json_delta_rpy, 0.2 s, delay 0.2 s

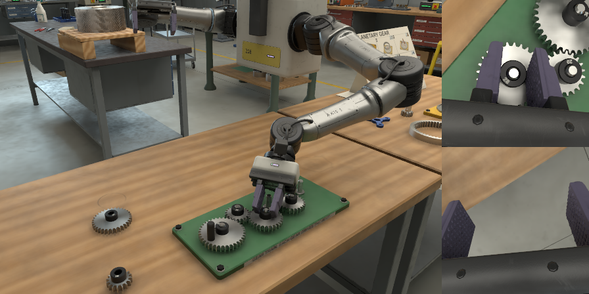R 542 45 355, 25 38 -89, 92 -37 10, 94. L 591 571 56, 71 41 -57, 50 -87 0, 27. Base. Camera 1041 1017 493, -54 -72 -43, -80 60 -1

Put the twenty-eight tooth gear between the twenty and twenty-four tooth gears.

{"left": {"position": {"x": 0.0, "y": 0.0, "z": 0.5}, "grip": 0.40}}
